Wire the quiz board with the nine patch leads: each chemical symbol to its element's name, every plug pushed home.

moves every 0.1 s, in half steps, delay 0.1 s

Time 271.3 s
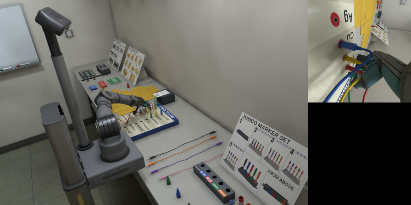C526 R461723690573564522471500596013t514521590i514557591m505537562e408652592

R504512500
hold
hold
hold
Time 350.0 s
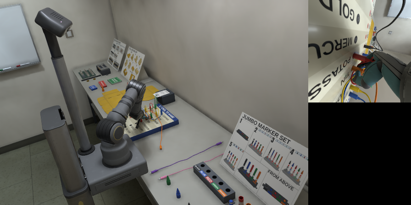C526 R455727659561564547440499580002t514529590i515548592m505538552e457633570

R502514494
hold
hold
hold
R502506494t503517491i504482488
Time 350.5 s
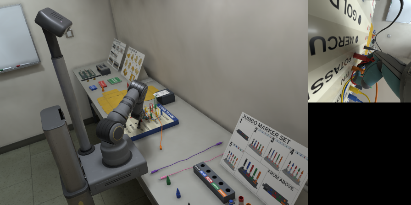C526 R455727659559563549437499577002t514529590i515548592m505538552e459634569

R501500496t502512495i503488492m500500502
R501498496t501501500i501499497m500500505
R502496494t500494501i499508499m500499509
R499484493t500492501i499509499
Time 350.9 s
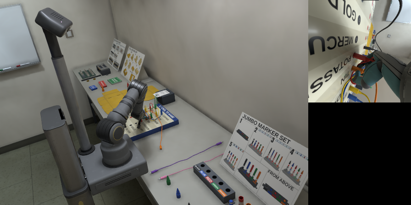C526 R454727659559564549437500577003t514528590i515549592m505537555e459633569

R494466489t500492502i499509500
R481444482t500496500i499507500m500500502
R470426473t500499500
R462406465t500501499m500500501
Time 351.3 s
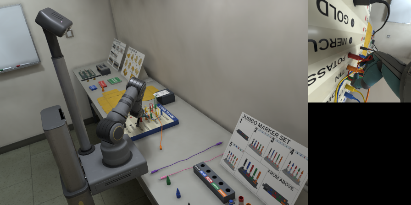C526 R453721657559564549436500577015t514521591i514560591m505537562e458629568

R458386464i500499500
R467370470498494495500
R483360472496488490500i500497500
R506362457484480481500
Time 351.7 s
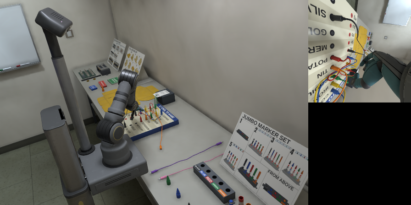C526 R447704652559563550435501576014t514522590i514560591m505537562e451615560

R529376432469474475500i500498500
R548412401450470475500
R565450375432472481500
R574484364419474493500e473470439
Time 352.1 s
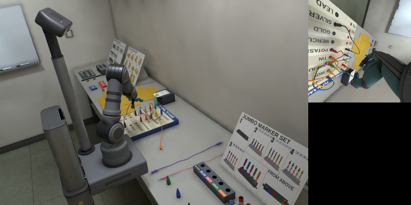C526 R450686641560565548426521564013t514522590i514558591m505537562e442600545

R577510363409476507500
R575534373402476525500
R570558384398476539500
R568578394397478552500
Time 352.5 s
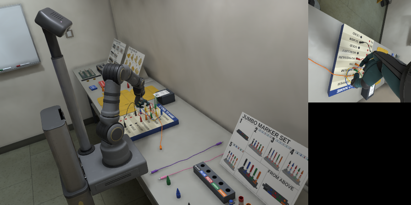C526 R461688620551583520417542537013t514522590i514557591m505537562e441597538

R565592403402478557500
R559604412407480560500
R552610424417482557500
R540612438428486551500
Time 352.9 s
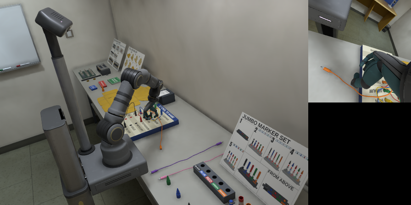C526 R469703604523594477404526507013t514522590i514557591m505537562e457611551

R530610452442490542500
R520602465458494530500
R514590475472496521500
R509572484
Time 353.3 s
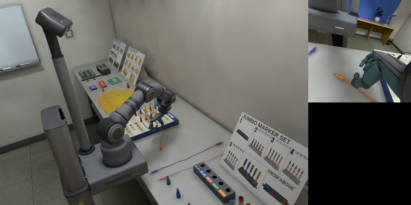C526 R473720596504586449400503497013t514522590i514557591m505537562e468636563

R504556491
R502536494
hold
hold
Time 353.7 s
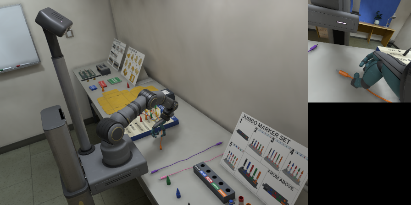C526 R474728595502584446400500497013t514522590i514557591m505537562e469647566

hold
hold
R501508486
R502516473
R504528458
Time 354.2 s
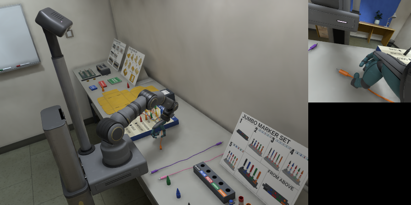C526 R474729594502584446400500497013t514522590i514557591m505537562e469648566

R505536450
R505542455
R503544465
R503538477
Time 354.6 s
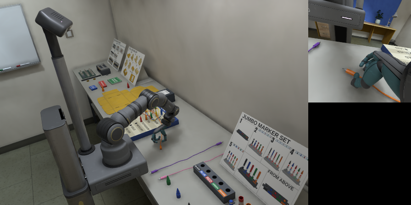C526 R475735588502584446400500497013t514522590i514557591m505537562e472647564

R501530486
R501520492
hold
hold
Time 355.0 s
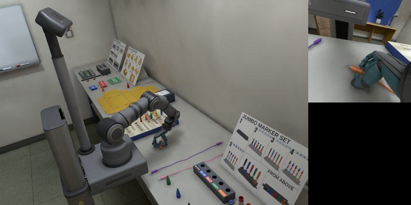C526 R475740585502584446400500497013t514522590i514557591m505537562e473650563

hold
hold
hold
Rt500502500i500497500
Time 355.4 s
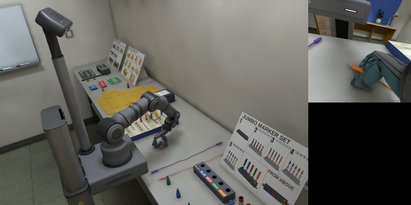C526 R475741585502584446400500497013t514522590i514557591m505537562e473650563

Rt501504500i501495500
hold
Rt500503500i500495500
Rt500502500i500495500
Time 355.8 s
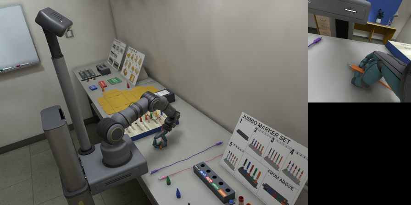C526 R475741585502584446400500497007t515525590i515553591m505537562e473650563

Rt500502500i501495500
Rt500502500i501495500
Rt500499499i500499499
Rt500503498i500496498m500500498
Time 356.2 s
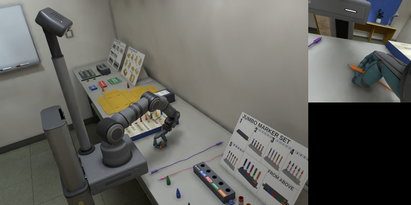C526 R475741585502584446400500497004t515526591i516549592m505537562e473650563

Rt501507496i501493495m500500497
Rt501508496
Rt501509497i502492496m500500497
Rm500500497
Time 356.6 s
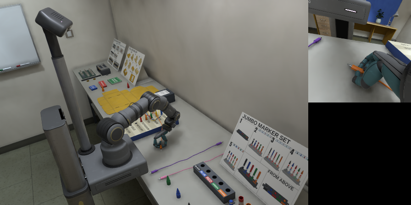C526 R475741585502584446400500497002t515527589i516548591m505537560e473650563

hold
Rm500500497
hold
hold
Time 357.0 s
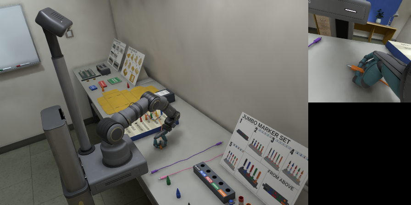C526 R475741585502584446400500497002t514528590i517548591m505537556e473650563

R500484500t502512494i501488493m500500498
R499466504t502514493i501487492
R494444510500498496500t503515492i502486491m500501498
R488428519500494489500i503486492
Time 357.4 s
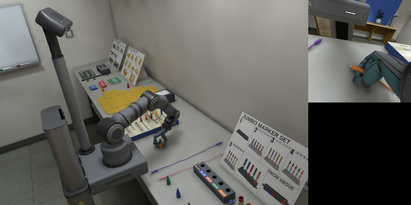C526 R475738585502584446400500497002t514528590i516547591m505537554e472648563

R480412529497486475500
R472402538497480458500
R464392548499474437500
R456386556504472420500e382384515
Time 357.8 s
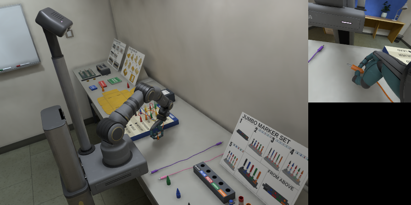C526 R472724590519582446402515489002t515528590i515547591m505538553e467637564

R450382566514472406500
R444384575528476399500
R441390582545480398500
R439398588561484402500
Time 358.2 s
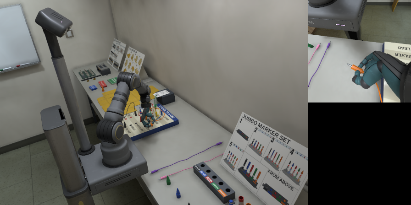C526 R466706601564564457424562479002t515528590i515547591m505538553e448619566

R439406594576488412500
R436414599588490425500
R433420607599492441500
R430426614608492457500
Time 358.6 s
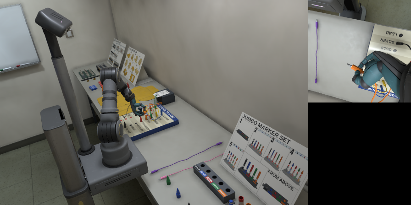C526 R458690617591537483464593508002t515528590i515547592m505538553e430608560

R427436624614492474500
R424446631617490493500
R421460638613490513500
R419476642607486530500
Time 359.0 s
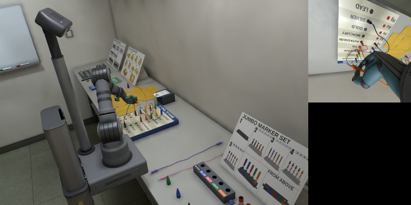C526 R446680637596526505476576561002t516528590i515547592m505538553e420605556

R420488647597484543500
R423500644585484551500
R431532630568484557500
R444572607550486559500
